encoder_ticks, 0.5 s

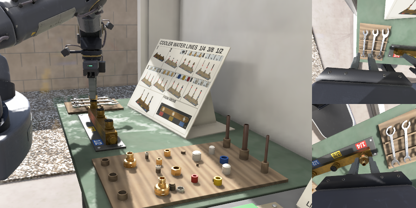R joints -39 83 36 56 -52 72 -85, 381 276 870, 0 0 -100, 28 96 0, 30. L joints 27 24 -10 90 -14 56 -29, 409 492 950, 0 0 -100, 0 -100 0, 24. Torso joints 531. Base. Camera 195 -843 1131, 34 91 -26, 94 -35 1
1607,2997,2455,2690,1460,2868,1079,30,2354,2320,1929,3068,1883,2683,1718,24,531,0,0,2048

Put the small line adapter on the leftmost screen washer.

1601,3001,2430,2692,1477,2848,1200,0,2354,2320,1929,3067,1883,2684,1717,24,531,0,0,2048
